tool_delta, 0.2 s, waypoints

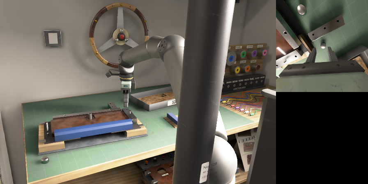R -49 429 1076, 0 100 0, 2 0 100, 39. Base. Camera 1333, 1 32 95, 100 -2 0

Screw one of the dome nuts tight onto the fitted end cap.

R502505514499500469500 B500499500
